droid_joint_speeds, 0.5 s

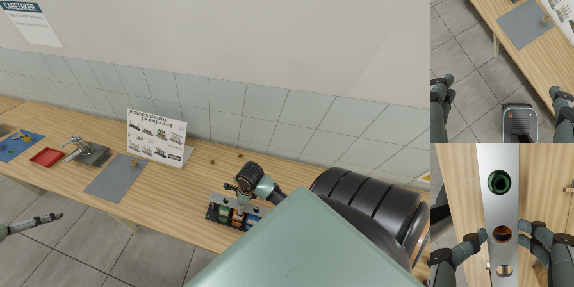R joints -26 25 131 23 -102 69, 277 -295 994, 0 0 -100, 61 -79 0, 38, tips 0 -28 145, 12 28 146, -12 28 147. L joints 17 29 126 35 -112 110, 500 301 1207, 42 -6 -91, -2 -100 5, 126, tips 0 75 145, 12 -74 147, -12 -74 147. Torso joints 916. Base. Head -35 47. Camera 117 -46 1677, 55 -39 -73, -58 -82 0

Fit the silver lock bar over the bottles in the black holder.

[-0.03, -0.13, -0.12, -0.14, 0.12, -0.12, 0.82, 0.000, 0.000, 0.000, 0.000, 0.000, 0.000, 0.000, 0.000, 0.000, 0.00, 0.00, 0.00, 0.00, 0.00, 0.00, 0.00, 0.000, 0.000, 0.000, 0.000, 0.000, 0.000, 0.000, 0.000, 0.000, 0.000, 0.000, 0.000, 0.000, 0.00, 0.00]
